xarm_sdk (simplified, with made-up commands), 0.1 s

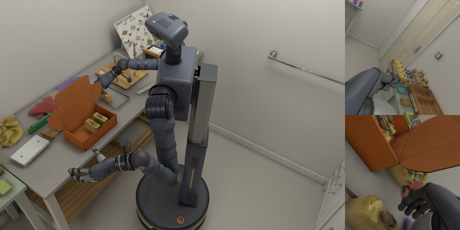R 530 -280 91, 47 -15 -87, 48 87 11, 44, tips 15 17 124, 21 76 125, 4 76 125, -13 77 122, -28 79 109. L 311 491 413, 87 -42 -25, -41 -91 7, 96, tips 15 12 123, 21 -106 124, 4 -106 125, -13 -107 122, -28 -104 102. Base. Camera -74 1093 1312, 7 -71 -70, -99 -14 4
right.set_servo_cartesian([529.8, -279.7, 90.9, 173.0, 28.5, 147.9])
right.set_gripper_position(389)
right.move_thumb(15.2, 17.2, 124.4)
right.move_index(21.3, 76.2, 125.4)
right.move_middle(4.2, 76.2, 125.3)
right.move_ring(-12.8, 76.9, 121.8)
right.move_little(-27.6, 79.0, 109.4)
left.set_servo_cartesian([311.2, 491.2, 412.9, 165.0, -75.1, -10.0])
left.set_gripper_position(850)
left.move_thumb(15.0, 12.0, 123.1)
left.move_index(21.1, -105.6, 124.2)
left.move_middle(4.0, -106.2, 125.3)
left.move_ring(-12.6, -106.9, 121.5)
left.move_little(-28.2, -104.4, 102.2)
base.move(0.0, 0.0, 0.0)

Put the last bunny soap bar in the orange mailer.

right.set_servo_cartesian([523.1, -277.5, 68.8, 172.7, 29.0, 146.8])
right.set_gripper_position(392)
right.move_thumb(15.4, 16.3, 124.4)
right.move_little(-27.5, 79.2, 109.4)
left.set_servo_cartesian([311.0, 491.2, 413.0, 165.1, -75.1, -10.1])
